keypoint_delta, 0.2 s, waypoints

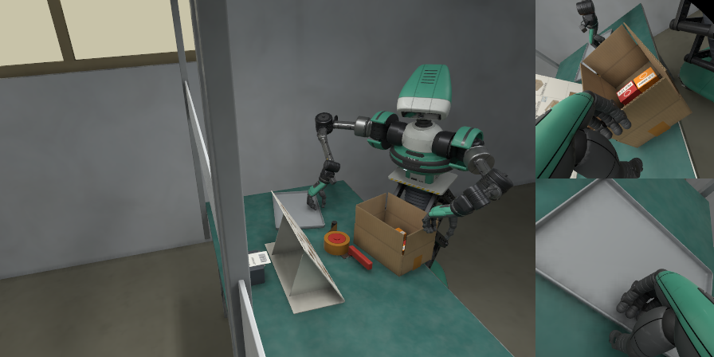R 211 999 1652, 20 98 1, -98 20 -5, 23, tips 15 27 125, 21 65 125, 4 66 125, -13 67 122, -28 69 109. L 572 802 1120, -1 100 0, 51 0 -86, 40, tips 15 -19 124, 21 -74 126, 4 -74 125, -12 -75 121, -27 -77 110. Base. Camera 1021, -2 45 89, 100 5 0

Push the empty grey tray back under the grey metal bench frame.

R501502501505499499496501499t500500500i500501500m500500500r500500500l500500500 L500500500502501496497501504t500500500i500500500m500499500l500500500 B500500500
